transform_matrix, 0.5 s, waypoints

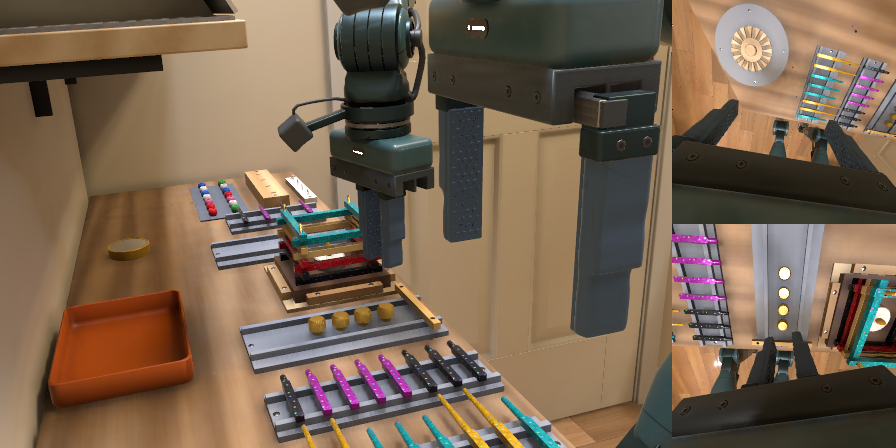R 486 -126 78, 0 0 -100, 28 -96 0, 22. L 532 207 201, 0 0 -100, 0 -100 0, 110. Base. Camera 695 470 322, -25 -91 -32, -96 28 -6
right matrix: 0.959 0.283 -0.001 0.486 0.283 -0.959 -0.001 -0.126 -0.001 0.000 -1.000 0.078; gripper: 0.022
left matrix: 1.000 0.001 0.001 0.532 0.001 -1.000 0.000 0.207 0.001 0.000 -1.000 0.201; gripper: 0.110
base: 0.000 0.000 0.000

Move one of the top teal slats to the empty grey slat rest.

right matrix: 0.367 0.930 0.004 0.529 0.930 -0.367 0.000 -0.218 0.002 0.004 -1.000 0.118
left matrix: 1.000 0.001 0.002 0.533 0.001 -1.000 0.001 0.207 0.002 -0.001 -1.000 0.201
